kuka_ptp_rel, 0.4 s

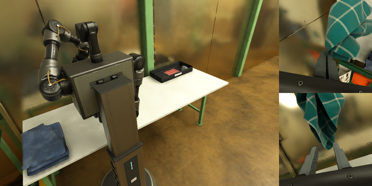R joints -3 -7 -55 85 47 20 -168, 476 35 200, 96 12 26, 19 -95 -25, 35. L joints 133 -17 -122 101 -75 4 -88, 555 30 449, 63 33 -71, -77 40 -50, 2. Torso joints 876. Base. Camera -792 282 964, 71 -45 -54, -58 -81 -7

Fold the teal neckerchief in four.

R: PTP_REL {A1 4.18, A2 -0.05, A3 -1.70, A4 -2.26, A5 2.65, A6 -2.70, A7 2.44}
R: GRIP(31.8)
L: PTP_REL {A1 -0.01, A2 -0.03, A3 0.01, A4 0.11, A5 -0.02, A6 -0.05, A7 0.14}
L: GRIP(1.3)
